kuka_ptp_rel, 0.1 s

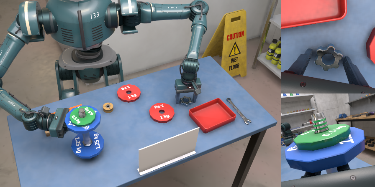R joints 50 39 -62 89 -29 32 -92, 536 -19 168, 26 97 0, 97 -26 2, 27. L joints 85 91 -107 114 -99 71 22, 328 440 13, -1 0 -100, -6 -100 0, 70. Torso joints 408. Base. Camera 1321 56 1056, -71 12 -69, 17 99 0

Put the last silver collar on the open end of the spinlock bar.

R: GRIP(7.8)
L: PTP_REL {A1 0.03, A2 -0.19, A3 0.06, A4 -0.06, A5 -0.04, A6 0.25, A7 0.14}
L: GRIP(31.4)
